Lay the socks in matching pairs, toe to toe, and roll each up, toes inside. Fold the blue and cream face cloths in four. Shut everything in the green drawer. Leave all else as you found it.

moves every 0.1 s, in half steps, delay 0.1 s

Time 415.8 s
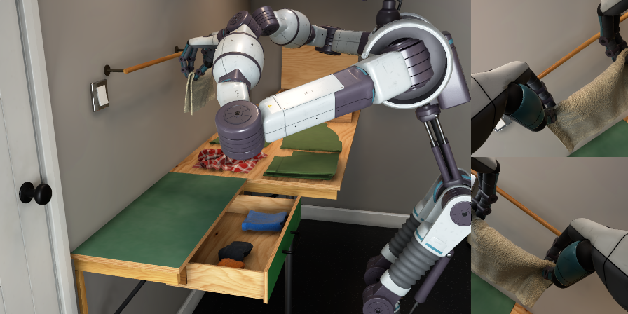C518 R473567729458591505410458510001t522548652i529571654m506568654e594554808 L460569681462591518582542462001t521453652i529432655m506433653e500585559

R476556464 L476558466
R476556464 L476558464
R476556466e465526479 L476556464
R476558466e467526481 L476556466
R476556466e467530479 L475556469
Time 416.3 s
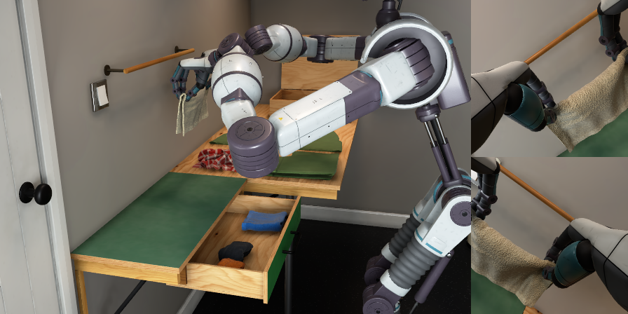C518 R466583719459591505410458510001t522548652i529571654m506568654e584562803 L454585672462591518582542462001t521453652i529432655m506433653e508591545

R475558469e469532478 L474558467
R475556471e470532476 L475556469
R473558471e470532476 L473558469
R471558472e470534474 L469558472
R467556471e469534472 L465558473
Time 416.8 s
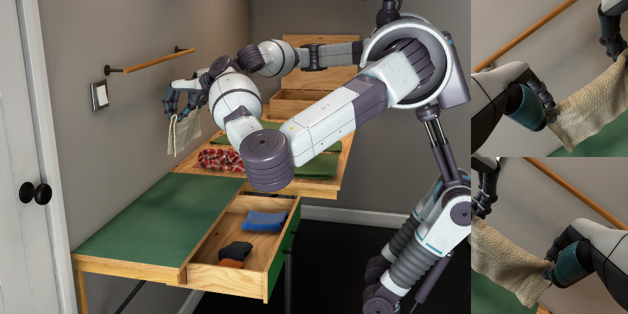C518 R458600710459591505410458510001t522548652i529571654m506568654e574572795 L446602662462591518582542462001t521453652i529432655m506433653e517597534

R465556473e471532472 L465556473
R466560477e473532473 L466558475
R469560478e475532473 L467560479
R469558480e480534474 L469560482
R472558484e484532475 L471560482
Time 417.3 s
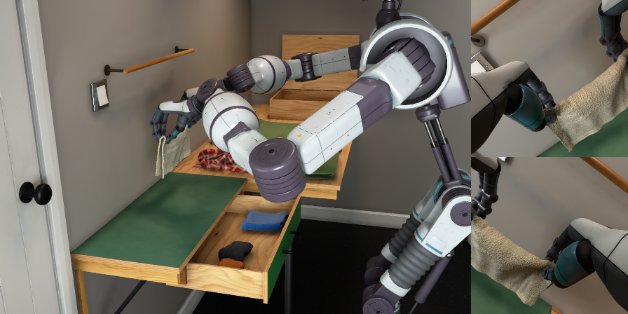C518 R449616703459591505410458510001t522548652i529571654m506568654e567581788 L436618656462591518583542462001t521453652i529432655m506433653e522601530

R477562487e489534478 L476562485
R479560490e491532479 L481562488
R486556491e494530483 L484556493
R488548494e497524486 L487548495
R491542498e498522490 L491540498
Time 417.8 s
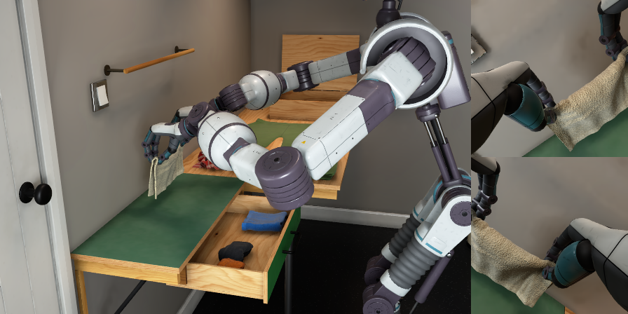C518 R443631700459591505410458510001t522548652i529571654m506568654e564588783 L431633653462591518583542462001t521453652i529432655m506433653e525605529

R493532497e498518492 L493532497
R495524497e499512494 L496524499
R496514499 L496514499
hold
L500504500
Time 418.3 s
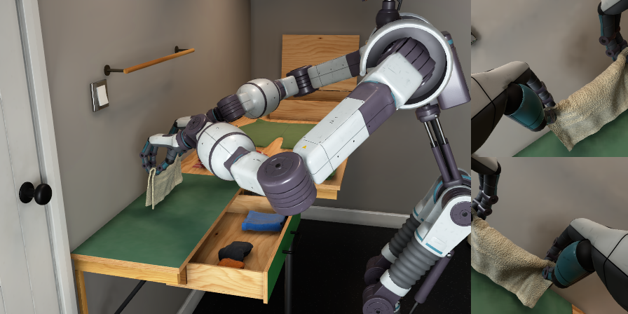C518 R441639699458591505410458510001t522548652i529571654m506568654e564592781 L429641652462591518582542462001t521453652i529432655m506433653e526608530

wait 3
R500500500
hold
R502504500 L502502500
R504510499500500502500 L503508497500500502500
R508518498 L507518496
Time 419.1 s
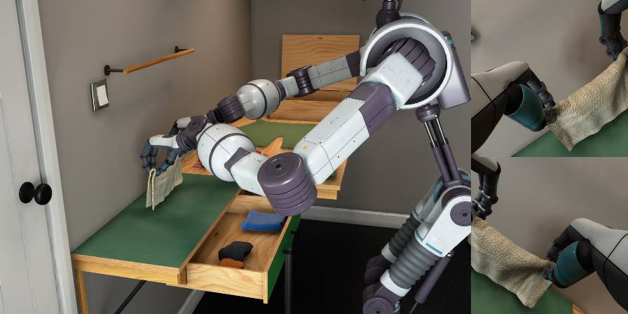C518 R442640699458591505410458510001t522548652i529571654m506568654e564593781 L429642652462591518582542462001t521453652i529432655m506433653e527609530

R512528497499502504500 L511528493501500504500
R516536497499502506500 L515534493501500506500
R520538496501500506500e516524498 L521538491501500506500e524516488
R523536495501500506500e516522500 L523536491501500506500
R527534494500500508500e520526500 L526536490501500506500
